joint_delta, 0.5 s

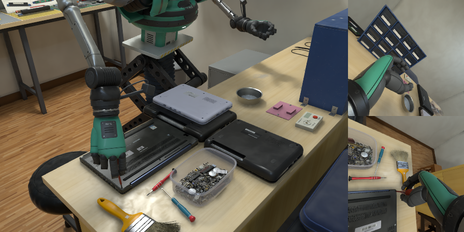R joints 27 113 -60 91 -86 32 -145, 319 -676 86, -20 9 -98, 71 -68 -20, 10, tips 16 33 124, 24 58 125, 6 56 125, -10 44 56, -22 42 50. L joints -66 59 31 138 41 22 95, 363 211 207, 37 -93 -2, -93 -36 -3, 42, tips 15 -18 124, 23 -75 126, 6 -75 125, -10 -40 66, -21 -39 60. Torso joints 228. Base. Camera 765 -1092 584, -47 72 -51, 84 54 -2

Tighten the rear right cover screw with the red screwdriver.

R471496524502449525631491t501522492i498490496m500493497r500500500l500500500 L502500499501501498499501t500500500i500500500m500500500r500500500l500500500 B500500500
